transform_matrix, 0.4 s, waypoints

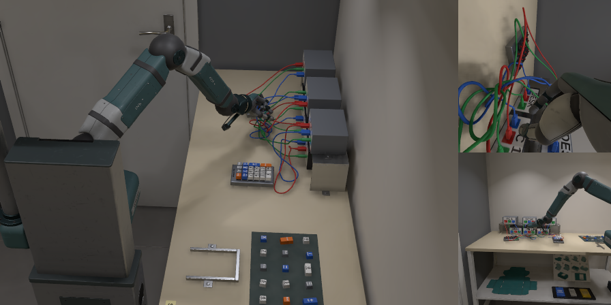R 603 -472 89, 14 -78 -61, 99 7 13, 11, tips 15 28 125, 15 65 125, 7 44 74. Base. Camera -1086 -428 1184, 80 5 -60, 6 -100 0
matrix: 0.056 0.989 0.138 0.603 0.622 0.074 -0.780 -0.472 -0.781 0.129 -0.611 0.089; gripper: 0.011; thumb: 0.015 0.028 0.125; index: 0.015 0.065 0.125; middle: 0.007 0.044 0.074
base: 0.000 0.000 0.000

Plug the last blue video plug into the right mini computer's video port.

matrix: 0.091 0.991 0.100 0.633 0.619 0.022 -0.785 -0.553 -0.780 0.134 -0.611 0.033; thumb: 0.016 0.028 0.125; index: 0.015 0.065 0.126
